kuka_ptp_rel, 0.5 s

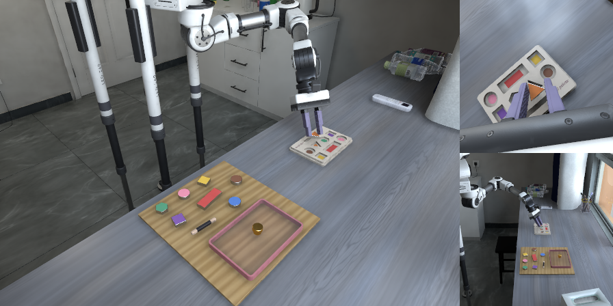R joints -49 98 96 120 102 52 -28, 734 -166 840, 36 -40 -84, -75 -66 -1, 27. Torso joints 554. Base. Camera 838 -1024 1362, -34 73 -59, 91 42 0

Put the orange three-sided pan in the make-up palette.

PTP_REL {A1 -0.32, A2 -0.73, A3 0.74, A4 -0.61, A5 -0.21, A6 -0.77, A7 2.24}
GRIP(22.8)
